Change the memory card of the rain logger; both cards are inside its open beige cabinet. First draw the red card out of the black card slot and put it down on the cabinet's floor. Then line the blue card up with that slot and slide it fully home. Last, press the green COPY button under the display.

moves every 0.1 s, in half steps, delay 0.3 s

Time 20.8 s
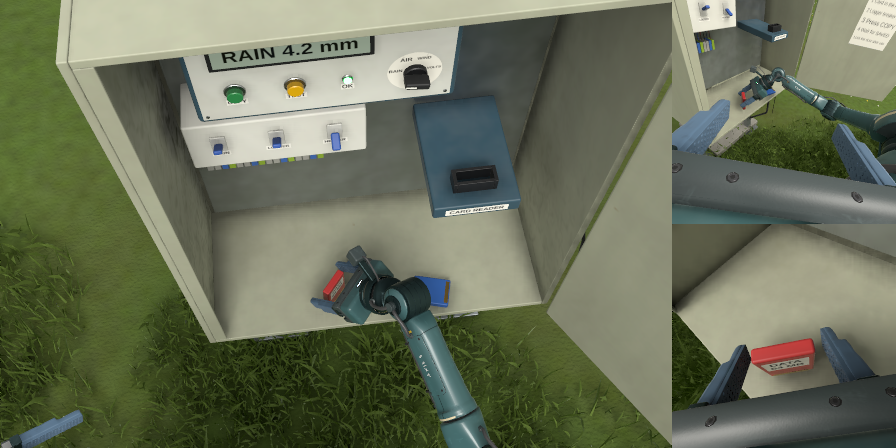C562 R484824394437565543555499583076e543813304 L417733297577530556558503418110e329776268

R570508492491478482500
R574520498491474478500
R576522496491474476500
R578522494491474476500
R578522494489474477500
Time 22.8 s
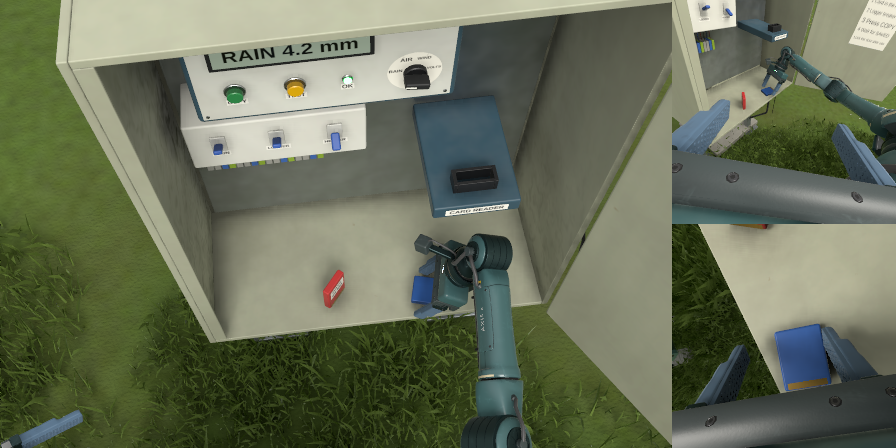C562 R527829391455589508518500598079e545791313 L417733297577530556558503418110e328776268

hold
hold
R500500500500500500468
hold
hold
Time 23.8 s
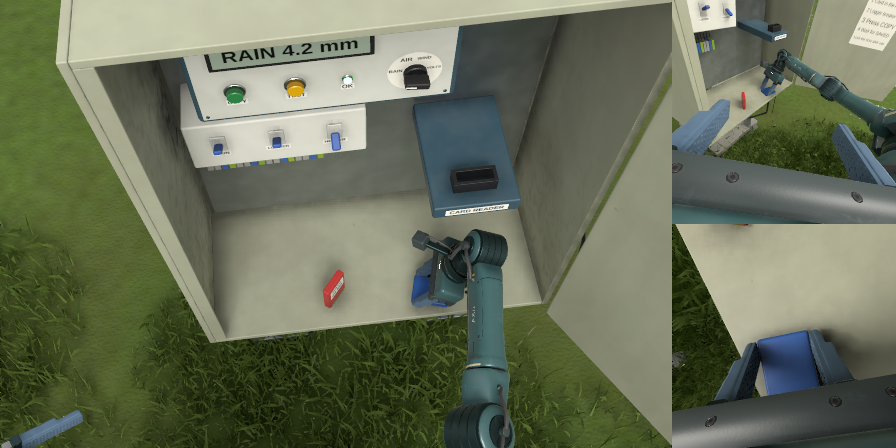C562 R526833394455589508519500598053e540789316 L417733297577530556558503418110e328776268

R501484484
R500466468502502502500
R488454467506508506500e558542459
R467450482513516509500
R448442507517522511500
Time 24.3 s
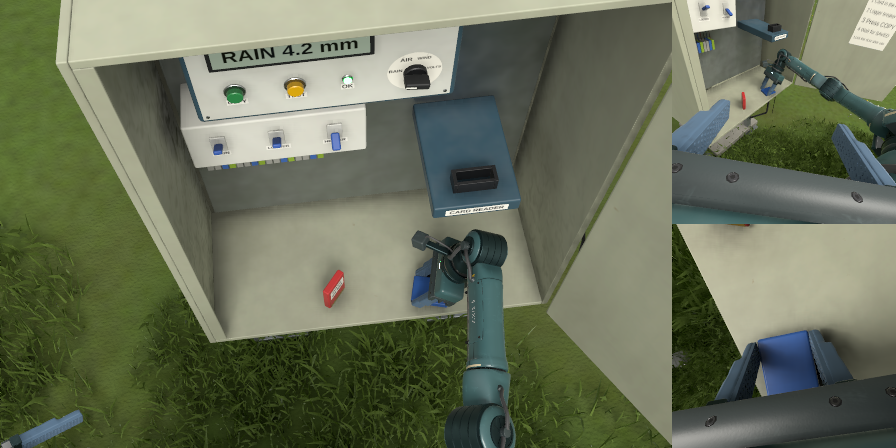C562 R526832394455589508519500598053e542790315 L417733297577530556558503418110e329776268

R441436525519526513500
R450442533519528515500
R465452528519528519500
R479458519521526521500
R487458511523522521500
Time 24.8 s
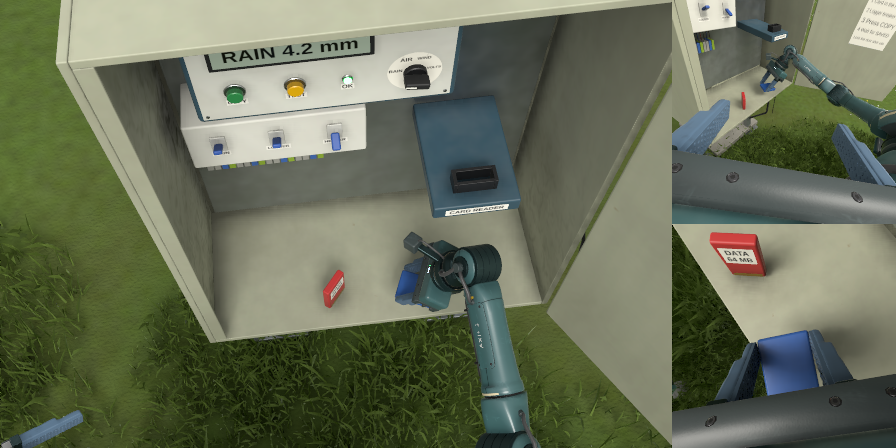C562 R517818392452584526534491594053e551797308 L417733297577530556557503418110e329776269

R492454502523520523500
R496450494523520523500
R495442490523518525500
R497436488523518525500e518526469
R501428484525516523500
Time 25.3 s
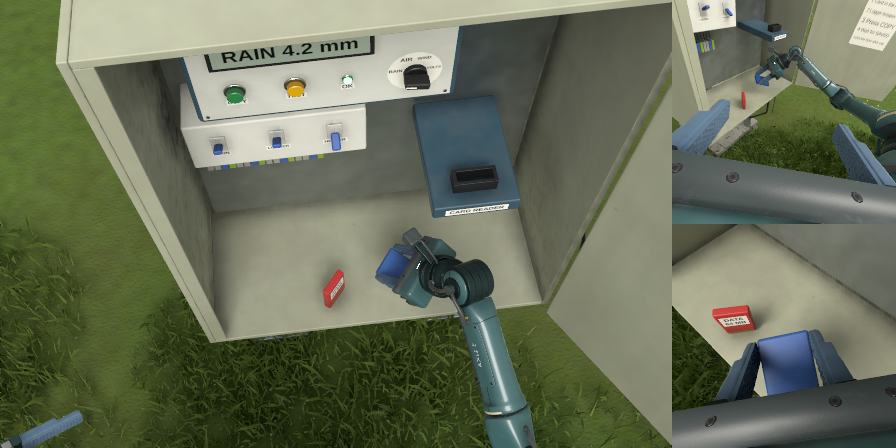C562 R511806396447567552556482581053e556802302 L417733297577530556558503418110e329776269

R501422482525516523500
R505414484527514523500
R509410485527514523500
R515406489527516523500
R522400493527516521500
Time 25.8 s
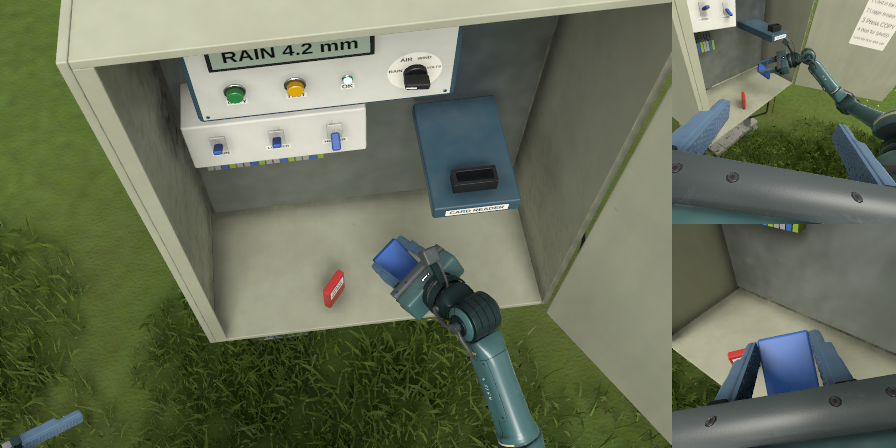C562 R511788392446541573572479566053e561808294 L417733297577530556558503418110e329776269

R528398500527516521500
R534396506527518521500
R543400516527520521500
R549402523525520521500
R556412531523520521500
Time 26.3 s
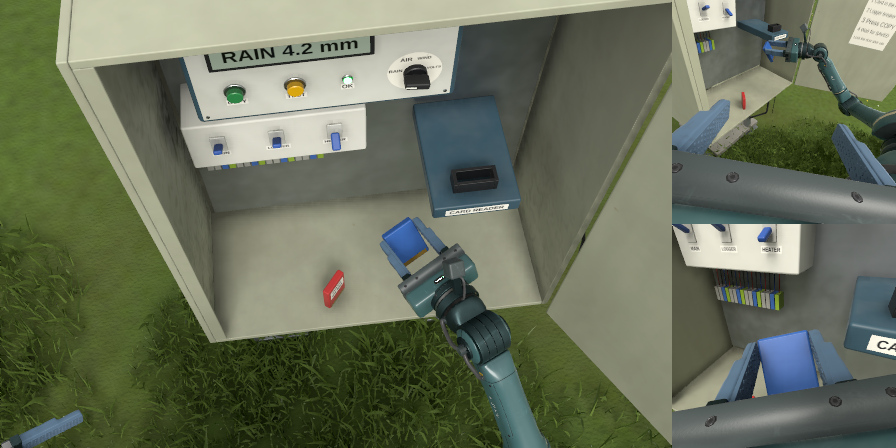C562 R515763390452511587584479550053e563808292 L417733297577530556558503418110e329776269

R560422535523522521500
R562440539525522521500
R562460539527520519500
R560482539527518519500
R556496535527518519500
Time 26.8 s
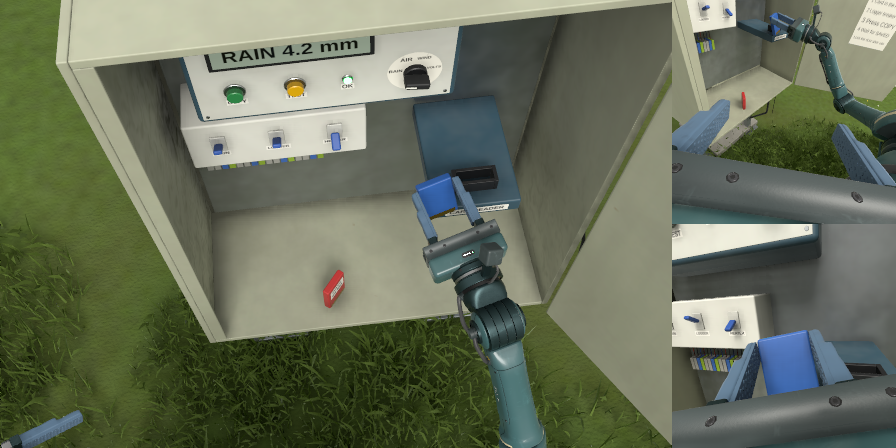C562 R528738396469483593595487529053e558806299 L417733297577530556558503418110e329776269

R544504530521514515500
R531504520515510511500
R519502509508504506500
hold
hold
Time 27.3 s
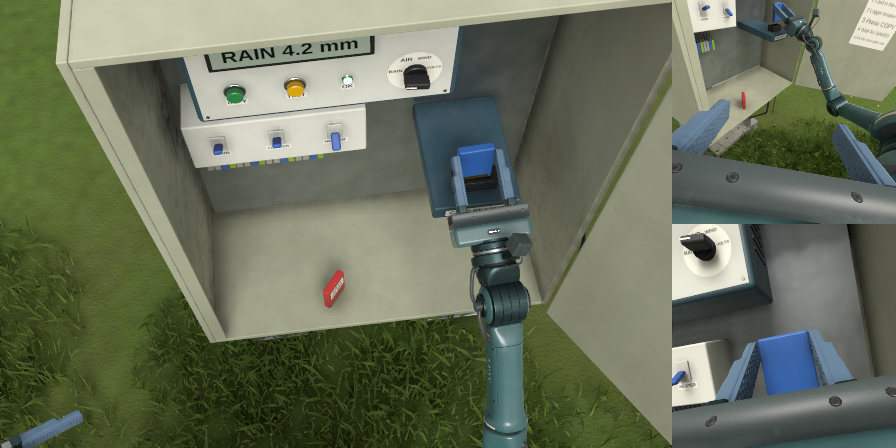C562 R543733405488458590599498513053e550810303 L417733297577530556558503418110e329776269

R498498500
R498500500500500500507
R494506500
R492514498
R492516498
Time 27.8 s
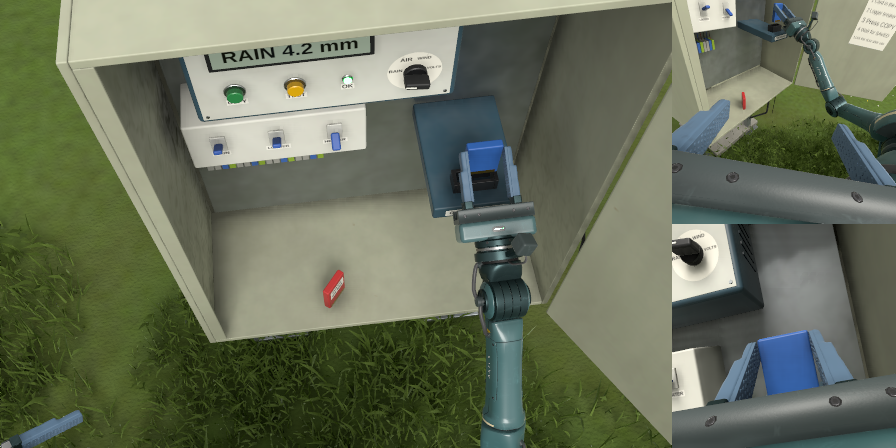C562 R545734407490455589599500511053e549810303 L417733297577530556558503418110e329776269

R496516498
R498522500
R500528500
R500530500
R500530500
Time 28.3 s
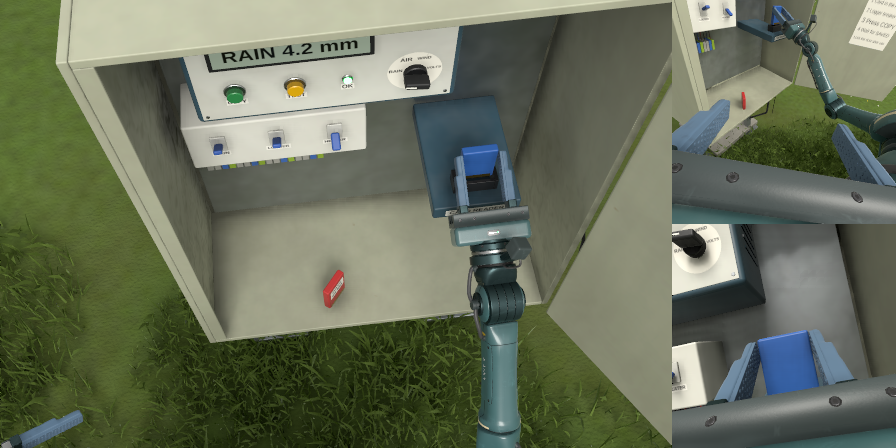C562 R544737406490455589599500511053e548812302 L417733297577530556558503418110e329776269

R500518500
R500508500
R500504502500502500500
hold
hold
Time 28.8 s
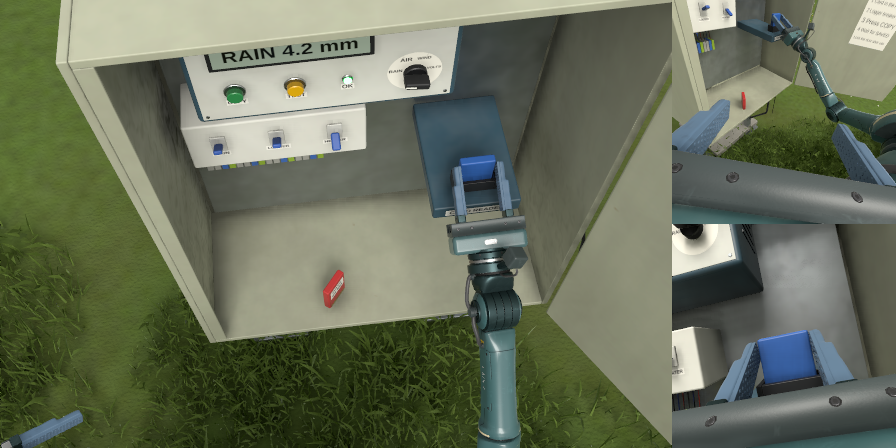C562 R544743406490454588599500511053e549816299 L417733297577530556558503418110e329776269

R500504502498500500517
hold
hold
hold
hold
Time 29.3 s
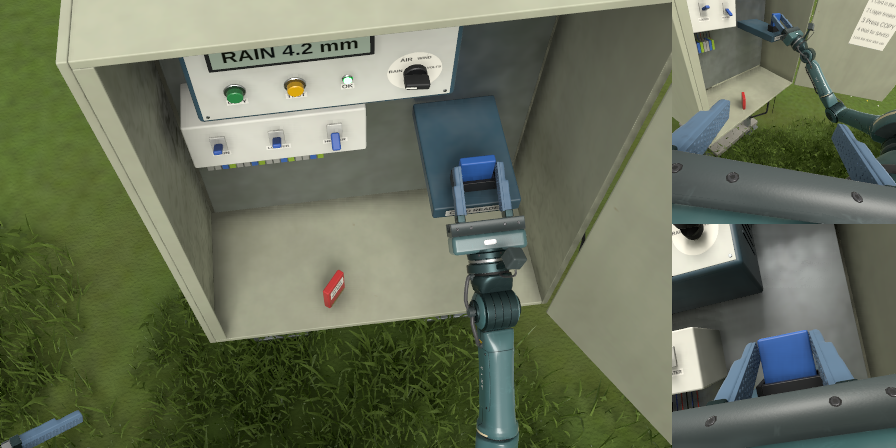C562 R544743406491454588599500510055e548816299 L417733297577530556558503418110e329776269

hold
hold
R501480480
R496460464498498498486
R470446468492496496500
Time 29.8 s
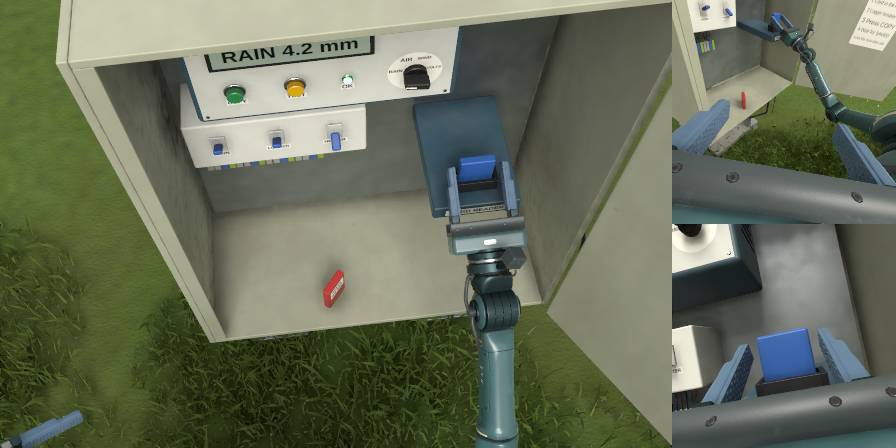C562 R544744407491454589599500510070e548816299 L417733297577530556558503418110e329776269

R437442483486492495476
R412444497482490495500
R404446501480490495480
R402450503478490493500
R400450499478490493481
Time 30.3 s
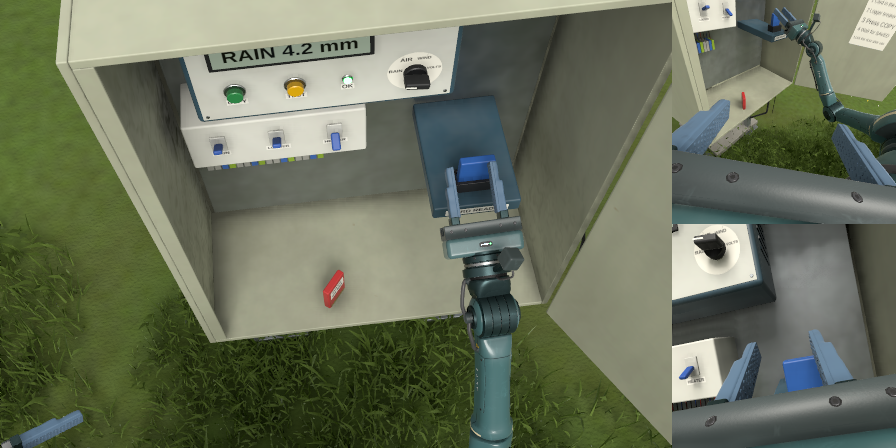C562 R537734401487460591599498513048e544814303 L417733297577530556558503418110e329776269

R402450497478492493500
R402452497478492493481
R401452493478492493500
R399454491478492495500
R397454489478494495500e467406520
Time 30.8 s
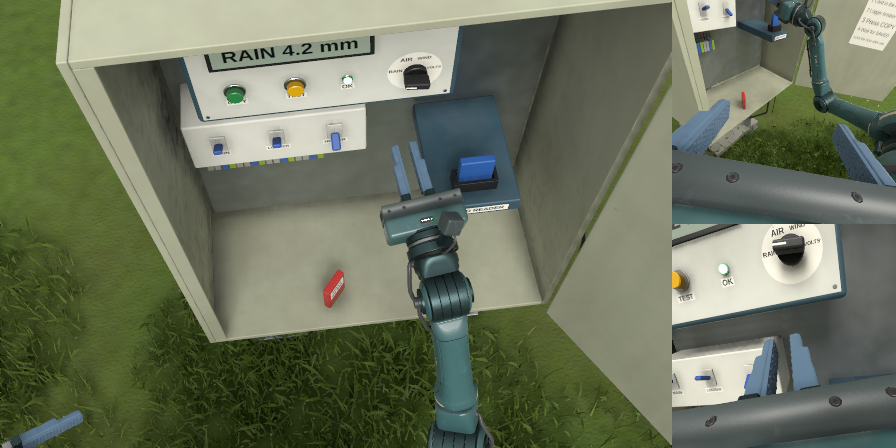C562 R512721401478479595598497522014e532799316 L417733297577530556558503418110e329776269

R399456489478494495500e487396511 Le500498500
R403458487478496495500e490388503
R401460485478496495500e480386495
R403460483480496495500e469390488
R411464483480496495500e451404483
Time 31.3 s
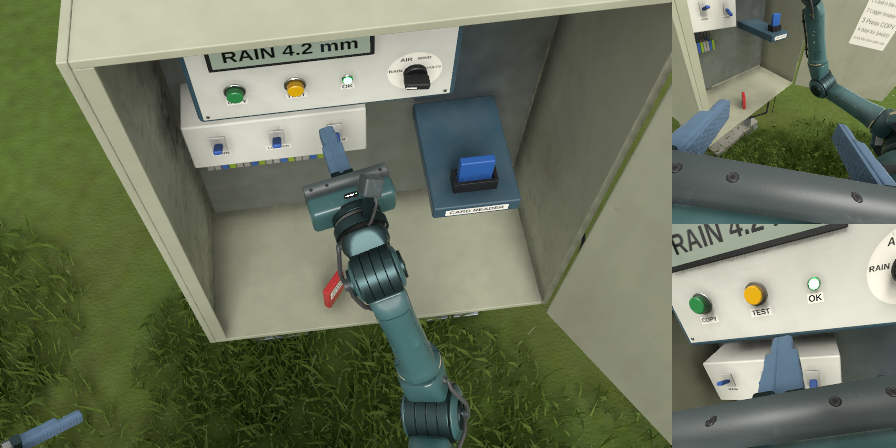C562 R486708400472500596596498528000e523776322 L417733297577530556558503418110e329776268

R427472486484496497500
R445480487488498497500
R472492494
R490496499
hold
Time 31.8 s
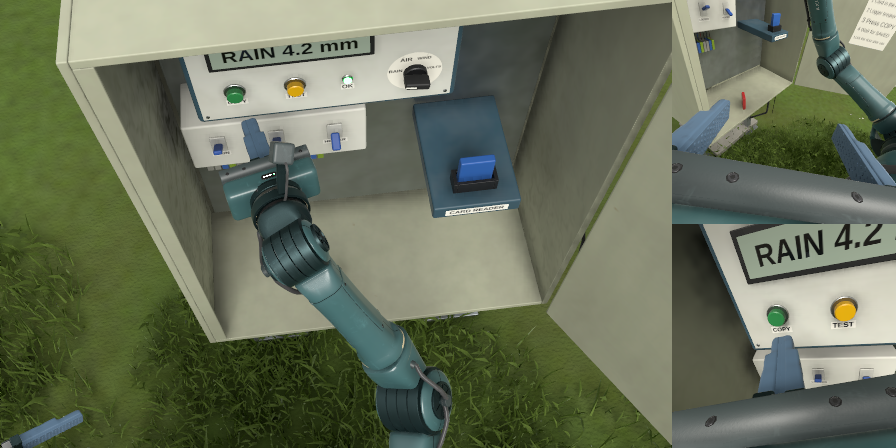C562 R463698396470518594595500531000e513750319 L417733297577530556558503418110e328776268

hold
R503500522
R504500542
R502500546
R500498534
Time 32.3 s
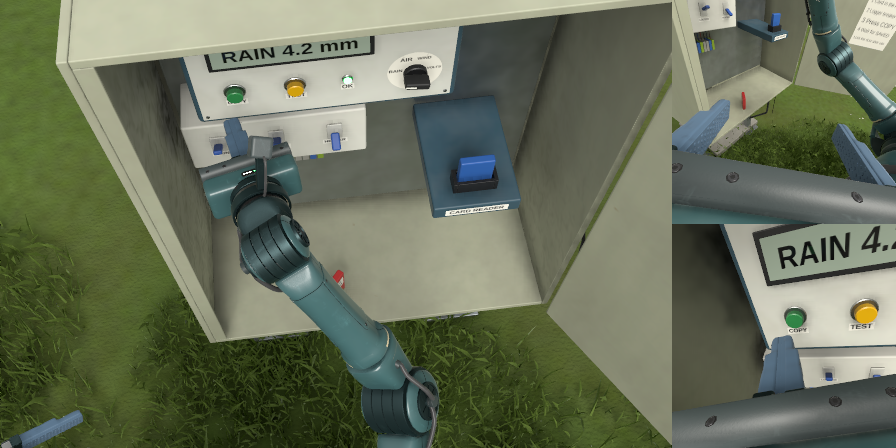C562 R459697395470521593595500531000e509747318 L417733297577530556558503418110e328776268

R500498528
R499500524
R499500514
hold
hold
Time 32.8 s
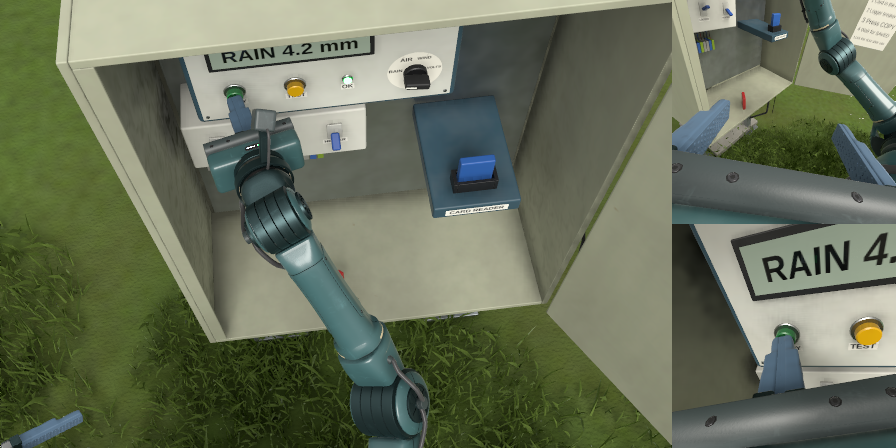C562 R460697405470521593595500531000e505743316 L417733297577530556558503418110e328776268

R503500482e524508507
R510498455500500500522e546516508
R525492435
R538482428500500500540
R550474433500500500540
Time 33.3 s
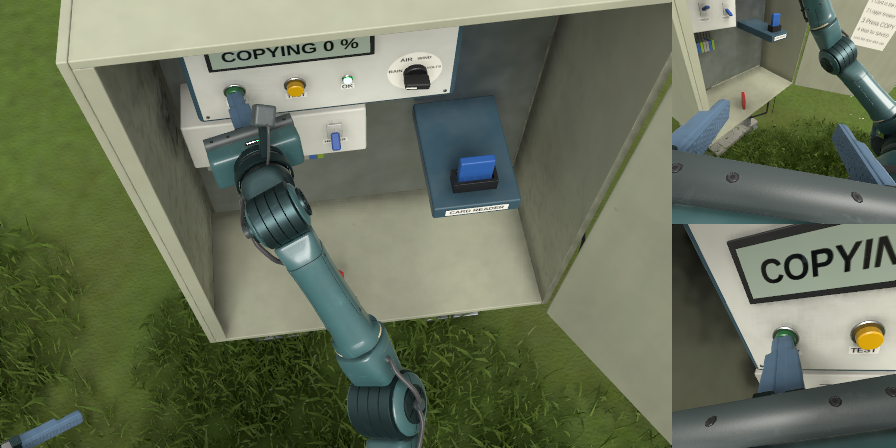C562 R460697404470521593595500531000e506743316 L417733297577530556558503418110e328776268

R557472439500500500540
R549474451500500500540
R536482466500500500536
R519490483
hold
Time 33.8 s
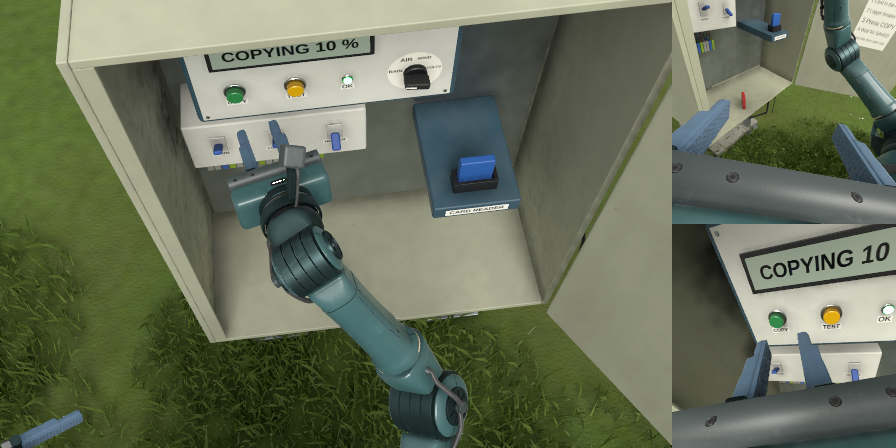C562 R470692387470520593595500531034e519745316 L417733297577530556558503418110e328776268

hold
hold
hold
hold
hold
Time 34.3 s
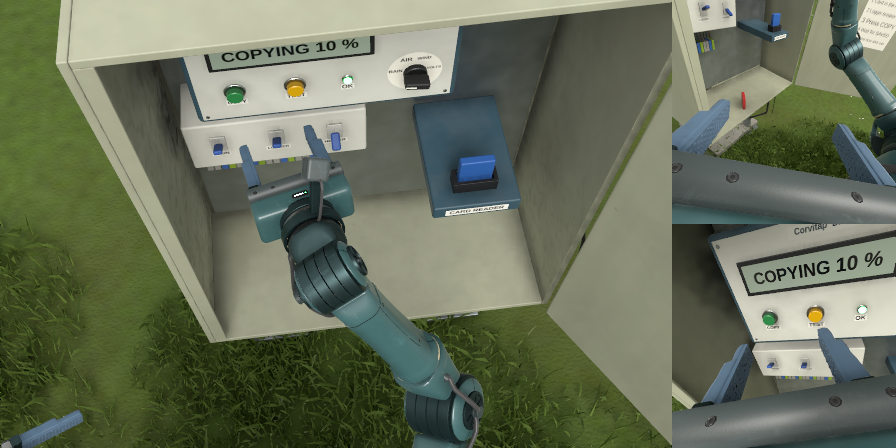C562 R475690383470520593595500531070e523744315 L417733297577530556558503418110e328776268

hold
hold
hold
hold
hold
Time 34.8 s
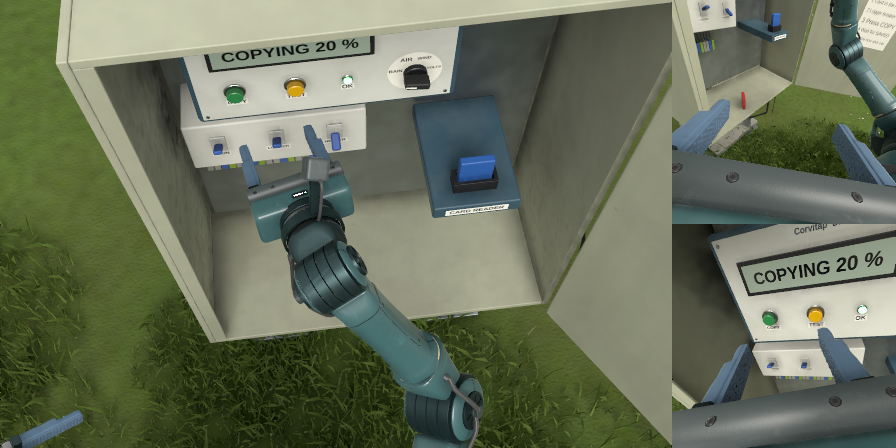C562 R475690383470520593595500531070e523744315 L417733297577530556558503418110e328776268

hold
hold
hold
hold
hold
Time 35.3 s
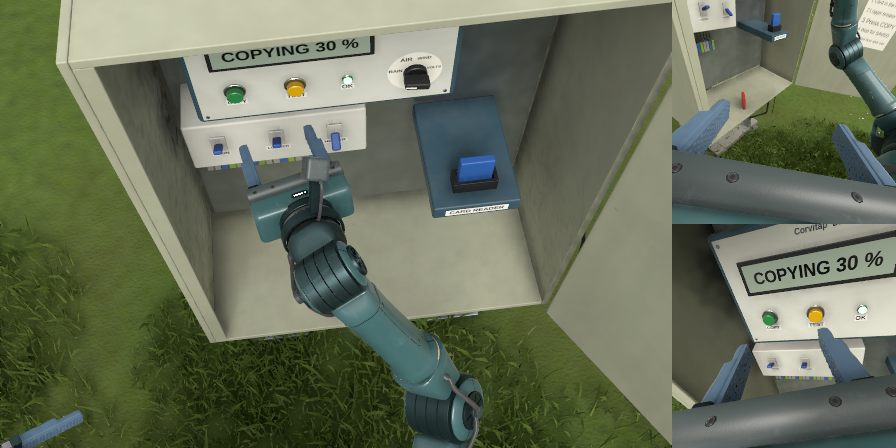C562 R475690383470520593595500531070e523744315 L417733297577530556558503418110e328776268

hold
hold
hold
hold
hold
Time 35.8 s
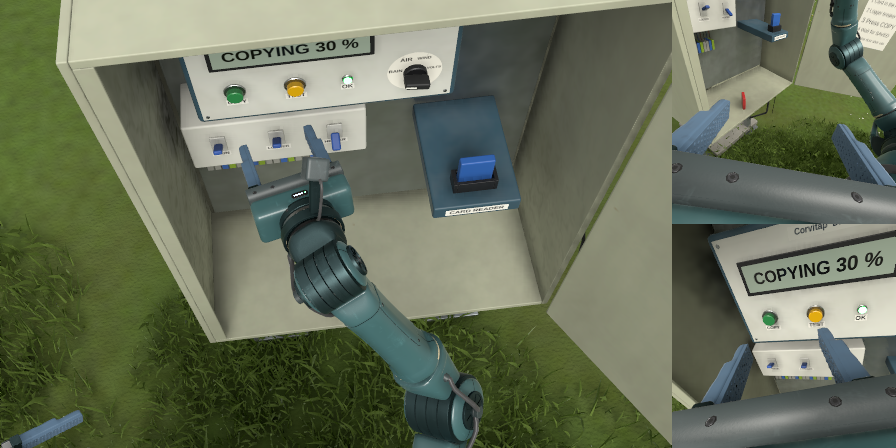C562 R475690383470520593595500531070e523744315 L417733297577530556558503418110e328776268

done
